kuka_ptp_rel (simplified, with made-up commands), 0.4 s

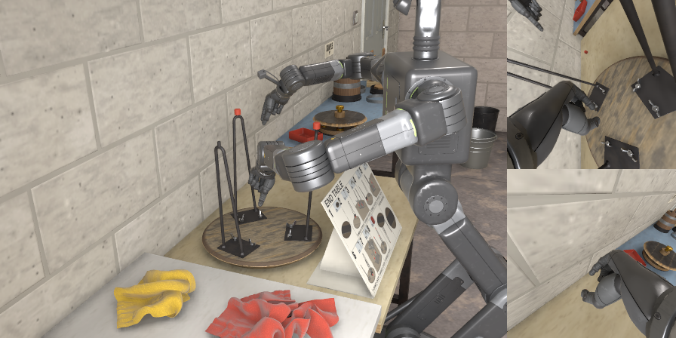R joints 49 81 -52 119 39 -90 126, 436 -481 282, 40 4 -92, 13 -99 2, 20, tips 15 22 124, 15 71 125, 6 43 74, -10 40 66, -21 39 60. L joints 75 19 -98 93 68 -38 -17, 440 -80 142, 27 -2 -96, 3 100 -1, 7, tips 15 -31 124, 15 -62 125, 6 -43 75, -10 -40 66, -21 -39 59. Torso joints 334. Base. Camera 381 1360 818, 5 -93 -37, -100 -4 -4

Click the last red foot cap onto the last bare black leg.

R: PTP_REL {A1 -3.15, A2 -4.70, A3 -6.47, A4 -12.68, A5 -3.41, A6 1.99, A7 11.28}
R: GRIP(19.8)
L: GRIP(7.4)
